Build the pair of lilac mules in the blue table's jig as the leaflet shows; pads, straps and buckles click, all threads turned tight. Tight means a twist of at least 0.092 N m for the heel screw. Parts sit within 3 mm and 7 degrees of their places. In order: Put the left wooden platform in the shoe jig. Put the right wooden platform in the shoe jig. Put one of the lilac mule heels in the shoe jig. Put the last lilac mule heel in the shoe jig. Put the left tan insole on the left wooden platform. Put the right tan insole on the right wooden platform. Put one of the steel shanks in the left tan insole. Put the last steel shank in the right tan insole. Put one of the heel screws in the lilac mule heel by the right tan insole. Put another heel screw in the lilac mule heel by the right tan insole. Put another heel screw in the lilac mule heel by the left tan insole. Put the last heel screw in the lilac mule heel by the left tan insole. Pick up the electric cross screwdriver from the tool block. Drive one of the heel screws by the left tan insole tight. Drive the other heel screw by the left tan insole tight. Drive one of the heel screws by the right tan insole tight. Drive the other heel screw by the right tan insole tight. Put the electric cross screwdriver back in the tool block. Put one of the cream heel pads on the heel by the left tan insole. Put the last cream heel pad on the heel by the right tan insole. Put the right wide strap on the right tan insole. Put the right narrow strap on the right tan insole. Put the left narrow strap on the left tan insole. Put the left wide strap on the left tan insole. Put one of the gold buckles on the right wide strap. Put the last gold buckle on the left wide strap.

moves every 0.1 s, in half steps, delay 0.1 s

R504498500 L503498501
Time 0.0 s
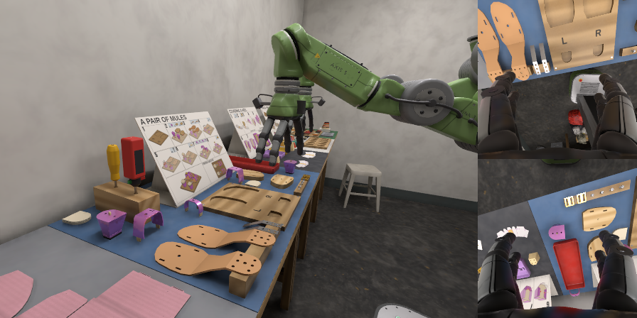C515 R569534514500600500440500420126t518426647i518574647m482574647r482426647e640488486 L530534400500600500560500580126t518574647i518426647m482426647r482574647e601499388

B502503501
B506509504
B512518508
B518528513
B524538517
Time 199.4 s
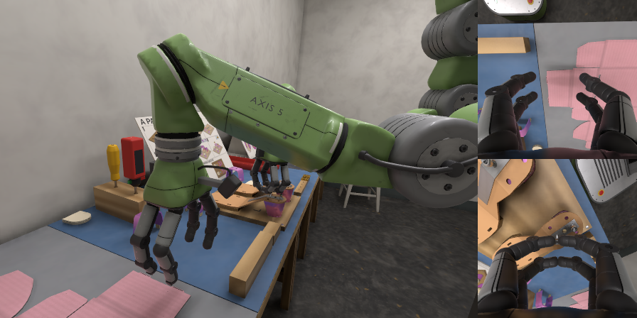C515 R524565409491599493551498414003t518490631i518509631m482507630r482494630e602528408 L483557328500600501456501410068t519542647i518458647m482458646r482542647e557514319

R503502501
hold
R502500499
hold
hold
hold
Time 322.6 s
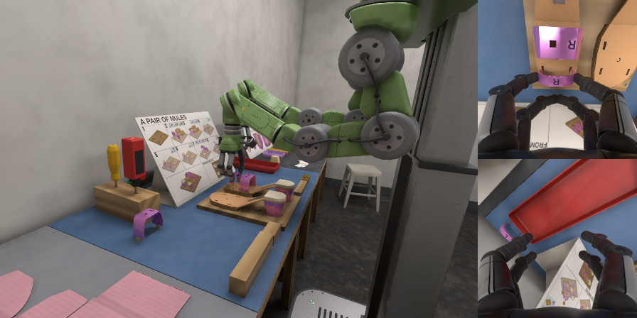C515 R499556534486599506553513416075t518454646i518545646m482545646r482455646e574520500 L497569455500600499460499408050t518531646i518465646m482495639r482505640e554528409

R421526585492578512500
R417530578492578515500
R416528566492576515500
R420530551492568515500
R439530531494550511500
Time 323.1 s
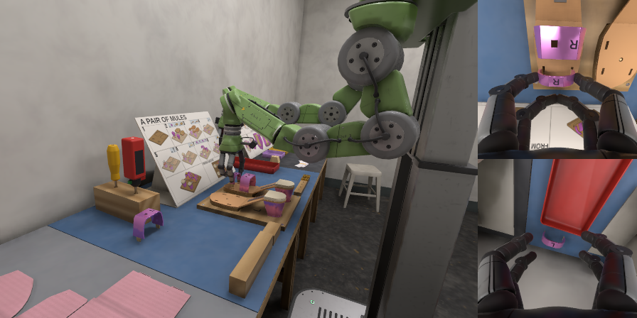C515 R479563556484598508485505401075t518454646i518545646m482545646r482455646e556515515 L497569456500600500460500408050t518531646i518465646m482495639r482505640e555528409

R462528513497530508500
R482516504501514506500
R495506498
hold
hold
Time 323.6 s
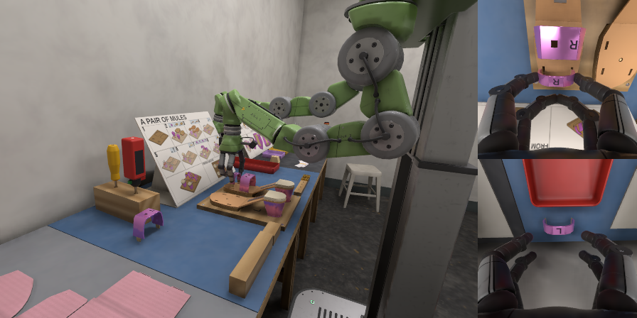C515 R469569561481598509459501409075t518454646i518545646m482545646r482455646e550511518 L497569455500600500460500408050t518531646i518465646m482495639r482505640e555528409

hold
L502500499
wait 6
R501498497
L503498496
R503496496
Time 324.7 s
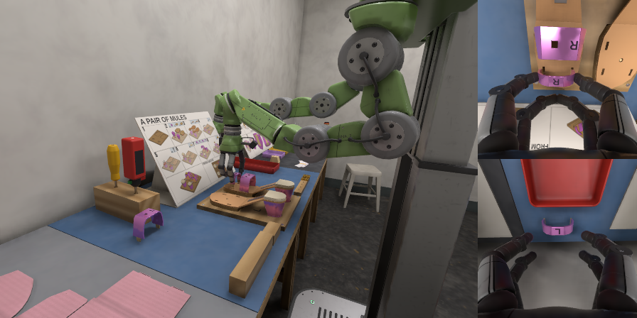C515 R469569561480598510460501408075t518454646i518545646m482545646r482455646e550512518 L497569456500600500460500408050t518531646i518465646m482495639r482505640e555528409

hold
R503498496
hold
Rt500501500i500499500m500499500r500502500
R504502498r500501500 L501500497
R504506498501502502500 L501500497500502500500
R505510497i500499500 L501500497
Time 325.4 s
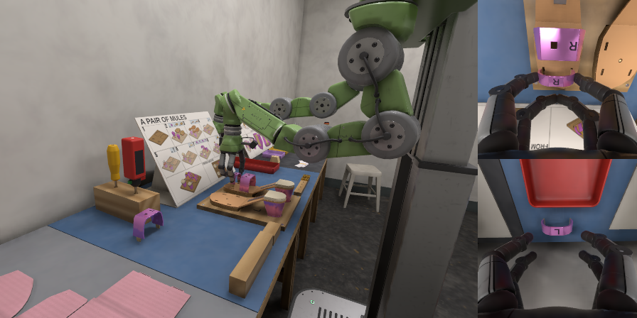C515 R469569560480598510460501408074t518455646i518545646m482545646r482456646e550512518 L497569455500600500460500408050t518531646i518465646m482495639r482505640e555528408

R505510497499502503500 L501500497
R505510497499502503500 L503502496
R504510498 L503502496
R504510498501500502500 L501504497
R504510498 L501504497
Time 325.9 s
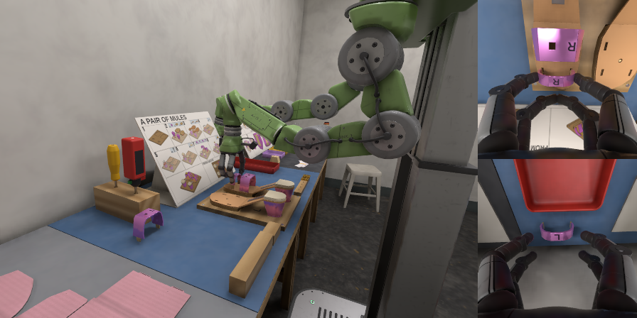C515 R470572560478597510458500409073t518455646i518544646m482544646r482456646e551515517 L497570455500600500459500409050t518531646i518465646m482495639r482505640e555528408

R502510499 L501504497
R501510497 L502506499
R501508497 L502508499
R503506496 L502510499
L502510499
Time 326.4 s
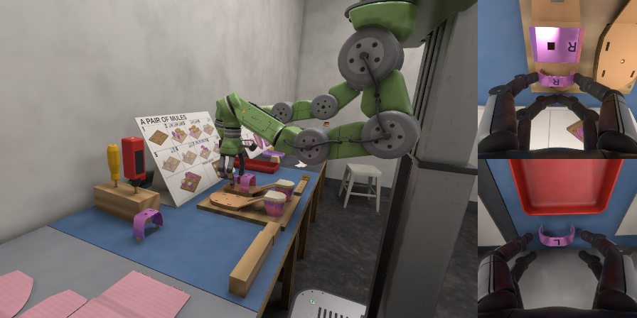C515 R470576560478597510458500409073t518455646i518544646m482544646r482456646e551516517 L497572455500600499459500409050t518531646i518465646m482495639r482505640e555529408

L502510499
L503512496
R502498499 L503516496i500551478
L505520496500500500500
L505524496
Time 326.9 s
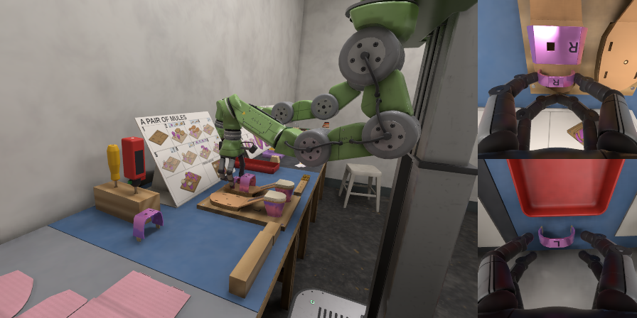C515 R470576560478597510458500409073t518455646i518544646m482544646r482456646e552516517 L497573455500600500459500409050t518531646i518465646m482495639r482505640e555530408

L506528495
hold
L506526495
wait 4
R497498499
hold
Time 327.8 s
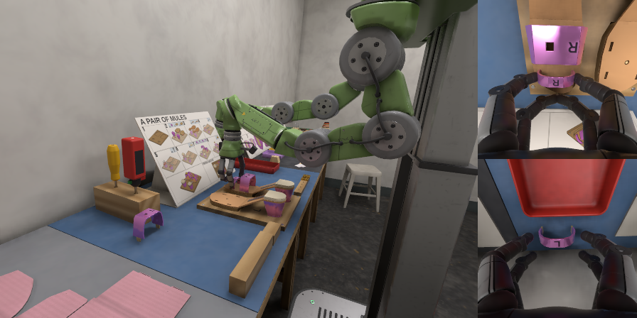C515 R470576560478597510458500409073t518455646i518544646m482544646r482456646e551516517 L497574455500600500459500409050t518530646i518464646m482495639r482505640e555531408

hold
hold
R500502500t500506500i500495500m500495500r500505500 L504514498t500479494i500531492m500514493r500486493
R500502500502500499500t500511500i500489500m500489500r500511500 L502504499t500498499i500504500m500502499r500498499
Rt500512500i500488500m500488500r500512500 L502502499t500501500i500499500m500499500r500501500
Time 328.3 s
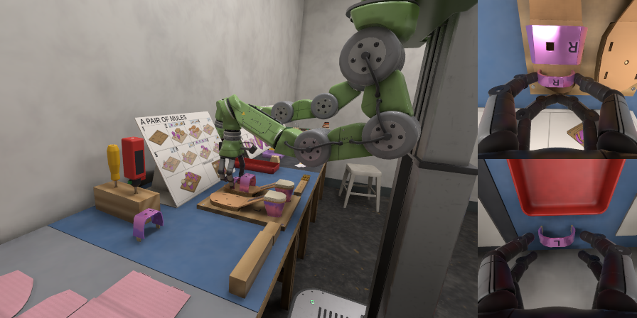C515 R470576560478597510458500409068t518458646i518542646m482542646r482458646e551516517 L497573455501600500459500409051t518531646i518464646m482495640r482505640e555531408

Rt500512500i500488500m500488500r500512500 Lt500501500i500499500m500499500r500501500
R503498496t500504500i500497500m500488500r500512500 L501500497t500501500i500499500m500499499r500501499
Rt500498500i500501500m500488500r500512500 L502496499t500502500i500499500m500498500r500502500
Rm500488500r500512500 L502486499t500508500i500493500m500485503r500515503
Rt500501500i500498500m500495500r500505500 L502478499t500514501i500486501m500471506r500529506
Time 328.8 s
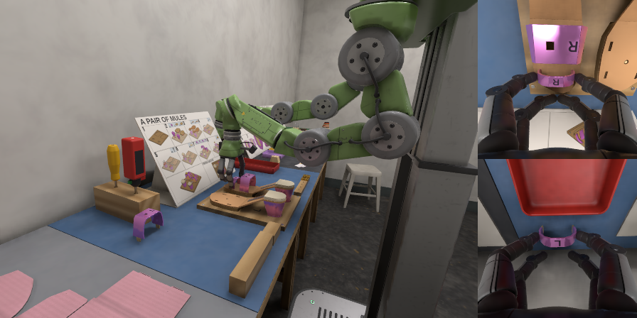C515 R469576560478597510458501409056t518465647i518537647m482524647r482477646e551516517 L497573455500600500459500409057t518534646i518461646m482492640r482509640e555530408

Rt500516497i500479495m500485494r500515494 L501468497t500516500i500484500m500465505r500534505
R504496498t500529491i500461486m500470484r500530484 L502462495500498500500t500510500i500490500m500473503r500526503
R505478491t500537486i500450477m500462476r500538476 L498462477500482500500t500503500i500498500r500515501
R509456482m500474483r500526483 L490468456500462500500t500498500i500502500m500493500r500507500e499490487
R524436462t501537485i500449476m500475485r500525485 L486478436500440500500i500504500
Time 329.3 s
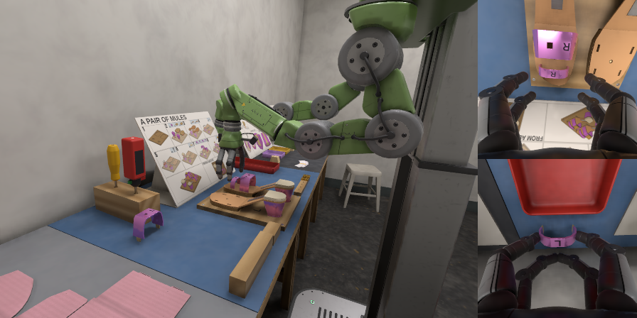C515 R470573559478597510458500409050t518469646i518534646m482505639r482495639e552516516 L496565452500600500467500406087t518550646i518447647m482454646r482545647e555525407

R545430444t501536485 L482488429500428500500i500504500r500502500e501506479
R576446436 L482494424500422500500i500504500
R601470433 L483496426500420500500e502506481
R609484421 L483498426500420500500
R596484409e545524468 L480498428498420501500e497504484
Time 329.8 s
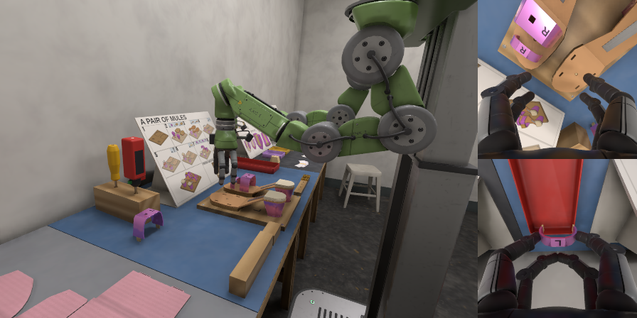C515 R487561545477597511458501409049t519469646i518534646m482505640r482495640e564525508 L492562434500600501532501405080t518548646i518452647m482453646r482548647e557525402

R573482391498498496500e529518473 L476500430498420501500e492502488
R549480378 L472500429500422500500e488502488
R522484368e524510467 L468500431500422500500e486496489
R504488366 L466498432498420501500e478498490
R488492365 L463498435498420501500e473498490
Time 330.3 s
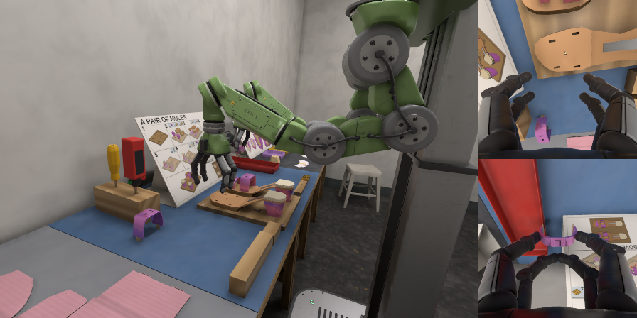C515 R500556516477597511459501409049t519469646i518534646m482505640r482495640e579534493 L484562416500600501586500450080t518548646i518452647m482453646r482548647e555525398

R481496363 L460498437498422501500e471494489
R473498367 L457496441498422501500e466488489
R471500368 L453496442499420503500
R468500369 L451498446499420503500
R468500369 L450498448501422502500
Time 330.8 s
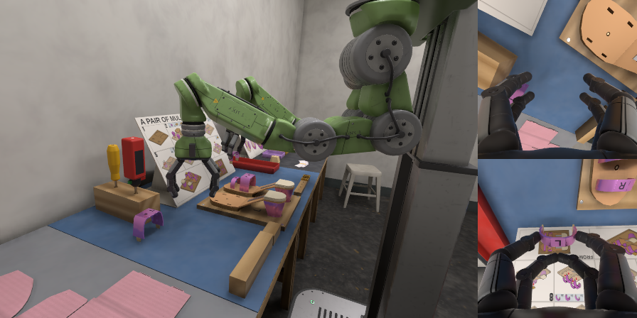C515 R494555481478597511459501409049t519469646i518534646m482505640r482495640e575533481 L473562400500600500598500519080t518548646i518452647m482453646r482548647e547523395

R471504370 L448498449501422502500
R475508370 L448498449499420503500
R479514375 L449500451498420501500
R485520381i501449476m500475483 L449502453499424503500
R492530398t499536485i501449476 L457508460499440503500
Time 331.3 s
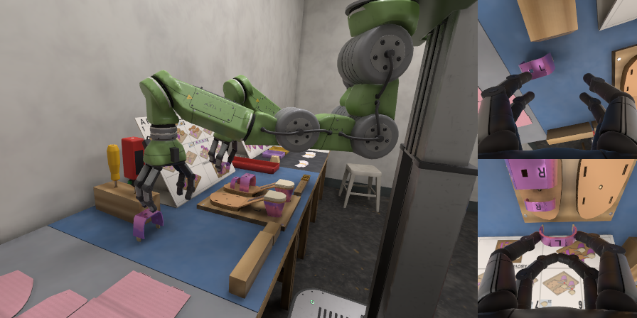C515 R487558448479597511459502409049t519469646i518534646m482505640r482495640e566530466 L459562386501600500561499579080t518548646i518452647m482453646r482548647e535517391

R500536419i502449476 L469512472499458503500
R503536441496498502500i502449476 L485508487499478503500
R505532458i502449476 L497502499
R504526476i502449476
R504518489i502449476 L504498503498502501500
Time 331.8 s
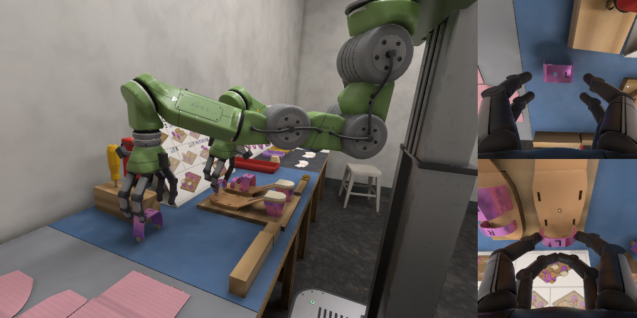C515 R486567430479597510459501409049t518469646i518534646m482505640r482495640e564531457 L453565381500600500539500592080t518548646i518452647m482453646r482548647e529515388

Ri502449476
R502502499i502449476
Ri502449476
Ri502449476
Ri501449476
Ri501449476
Ri501449476
Ri501449476
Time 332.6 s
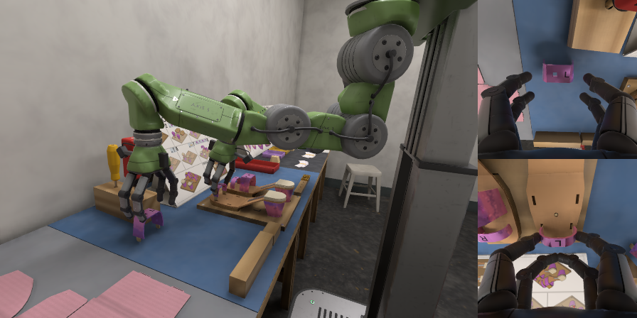C515 R486569429478597510460500409049t518469646i518534646m482505640r482495640e565533457 L453565381500600500539500592080t518548646i518452647m482453646r482548647e529515388

Ri501449476
Ri501449476
Ri501449476
Ri501449476
R504498503i501449476
R504498505 L504498503
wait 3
L503500501
L504504500
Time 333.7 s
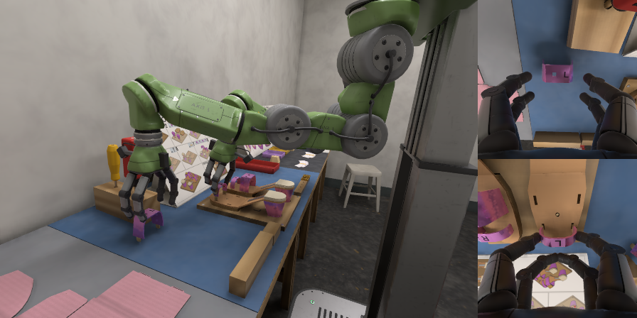C515 R486569429478597510460500409049t518469646i518534646m482505640r482495640e565533457 L453565381500600500539500592080t518548646i518452647m482453646r482548647e529515388

L505508502
R504498503 L505510502
L503510501
L504510500
R504500503 L504510500
